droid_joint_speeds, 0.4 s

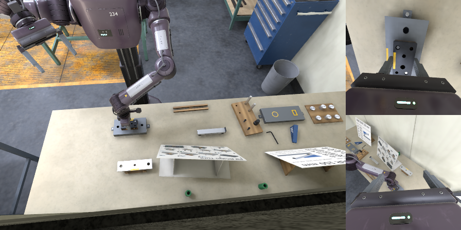R joints 130 66 -80 126 -71 19 -59, 451 -128 1477, 57 49 -65, 69 -72 6, 110. L joints 66 9 -101 73 -70 -19 62, 436 1 914, 0 1 -100, 100 0 0, 56. Torso joints 923. Base. Camera 938 216 1922, -47 6 -88, 9 100 2

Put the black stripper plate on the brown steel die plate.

[0.00, 0.00, 0.00, -0.01, 0.00, 0.00, 0.00, 0.00, -0.02, -0.02, -0.02, -0.05, 0.04, 0.00, -0.03, 0.58, 0.000, 0.000, 0.000, 0.000]
